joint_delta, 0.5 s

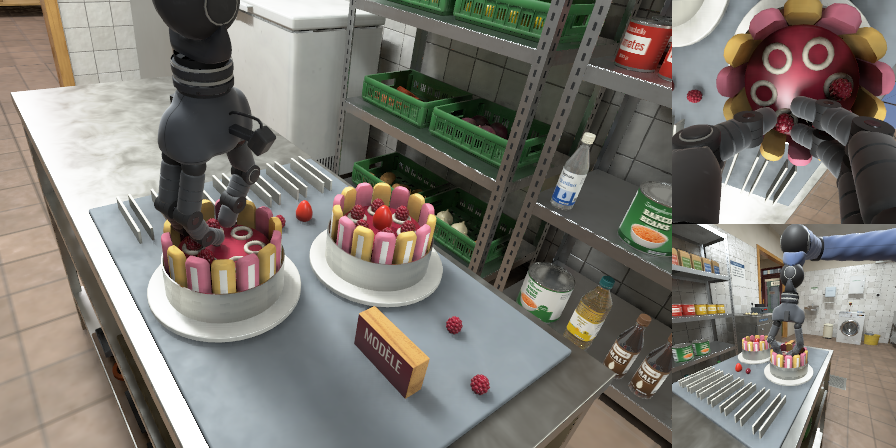R joints 104 23 -109 122 -68 0 -6, 610 11 99, 6 8 -99, -97 -23 -8, 13, tips 0 -19 177, 15 16 177, -15 18 178. Torso joints 649. Base. Camera 370 -438 434, 59 59 -55, 74 -66 9

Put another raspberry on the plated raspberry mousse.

R500500500500500500500504t500498500i500502500m500502500 B500500500
